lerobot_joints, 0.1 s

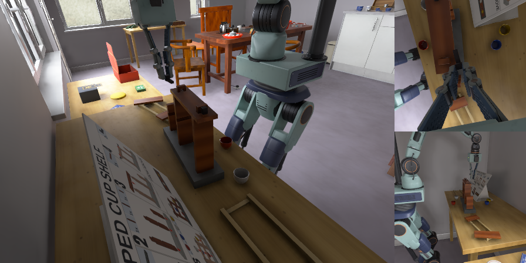R joints -15 19 -19 103 18 60 78, 497 41 279, 2 17 -99, 100 0 2, 12. Torso joints 382. Base. Camera 738 610 459, -43 -73 -54, -84 54 -5
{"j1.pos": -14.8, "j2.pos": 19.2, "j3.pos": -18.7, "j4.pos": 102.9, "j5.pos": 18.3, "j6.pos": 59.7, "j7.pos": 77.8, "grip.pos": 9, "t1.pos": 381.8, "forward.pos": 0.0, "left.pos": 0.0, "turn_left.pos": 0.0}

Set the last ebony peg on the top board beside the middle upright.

{"j1.pos": -13.3, "j2.pos": 15.0, "j3.pos": -21.1, "j4.pos": 109.7, "j5.pos": 18.1, "j6.pos": 57.7, "j7.pos": 80.1, "grip.pos": 0, "t1.pos": 381.7, "forward.pos": -0.1, "left.pos": 0.2, "turn_left.pos": 0.0}
